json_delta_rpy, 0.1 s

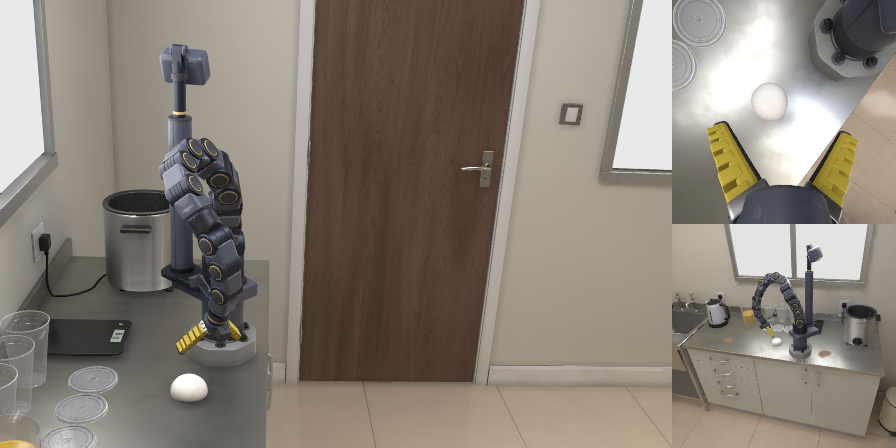R -164 -139 137, 10 44 -89, 97 -25 -1, 85. Camera -1114 -1253 953, 72 60 -35, 65 -76 6

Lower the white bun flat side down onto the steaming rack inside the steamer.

{"arm": {"position": {"x": -7.1, "y": 5.4, "z": -16.3}, "rotation": {"roll": -1.0, "pitch": -0.6, "yaw": -1.4}, "grip": 0.96}}
